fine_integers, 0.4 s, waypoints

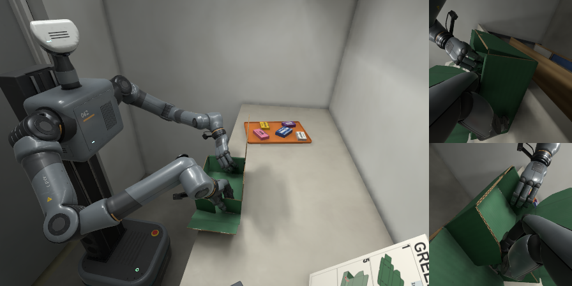R 638 -134 882, 36 0 -93, 4 100 1, 0, tips 15 37 123, 24 51 125, 6 50 122, -13 49 120. L 637 96 881, 62 -5 -78, 4 100 -2, 21, tips 17 -36 122, 26 -76 124, 6 -72 124, -14 -68 120. Base. Camera 730 -674 1483, -18 83 -53, 98 20 -3
63777,-13432,88155,533,27695,41,0,1501,3712,12330,2378,5054,12459,560,5043,12225,-1280,4939,11991,63722,9645,88083,445,24691,-500,2086,1653,-3636,12175,2616,-7553,12401,560,-7191,12380,-1443,-6755,12043,0,0,0

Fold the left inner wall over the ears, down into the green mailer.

63820,-13430,88092,532,27676,39,0,2089,7024,10726,2179,3159,11523,560,4266,11763,-1187,4341,11677,63827,9698,87862,439,24773,-480,2126,1668,-3264,12396,2622,-7537,12487,560,-7020,12399,-1454,-6596,12120,-8,1,4
